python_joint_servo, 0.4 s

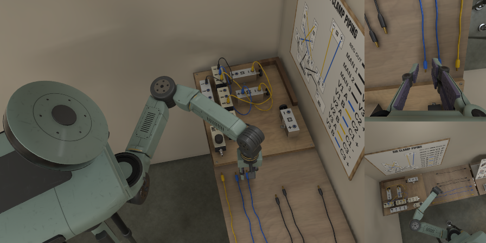R joints -48 102 86 118 79 90 47, 644 -78 60, 2 5 -100, -89 46 0, 30. Torso joints 616. Base. Camera 244 -646 1326, 19 58 -80, 88 -45 -12
arm.servo_j([-0.839, 1.787, 1.505, 2.068, 1.385, 1.565, 0.813])
arm.gripper.move(0.030)
torso.move(0.616)
base.move(0.000, 0.000, 0.000)

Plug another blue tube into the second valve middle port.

arm.servo_j([-0.833, 1.763, 1.552, 2.078, 1.427, 1.535, 0.769])
arm.gripper.move(0.019)
